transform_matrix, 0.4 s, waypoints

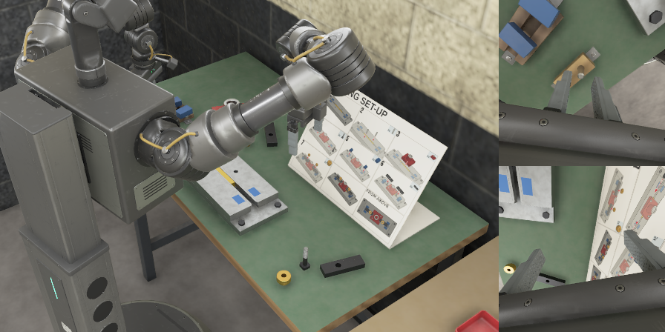R 431 -308 194, 0 0 -100, 99 12 0, 110. L 372 236 101, 0 0 -100, -94 -35 0, 28. Base. Camera -608 -1068 1163, 57 52 -64, 67 -74 -1
right matrix: -0.116 0.993 0.000 0.431 0.993 0.116 -0.001 -0.308 -0.001 0.000 -1.000 0.194; gripper: 0.110
left matrix: 0.345 -0.939 -0.002 0.372 -0.939 -0.345 -0.005 0.236 0.004 0.004 -1.000 0.101; gripper: 0.028
base: 0.000 0.000 0.000

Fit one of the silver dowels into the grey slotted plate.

right matrix: -0.116 0.993 0.001 0.430 0.993 0.116 0.001 -0.310 0.001 0.001 -1.000 0.193
left matrix: 0.345 -0.939 -0.003 0.373 -0.939 -0.345 -0.003 0.233 0.002 0.004 -1.000 0.101
base: 0.000 0.000 0.033
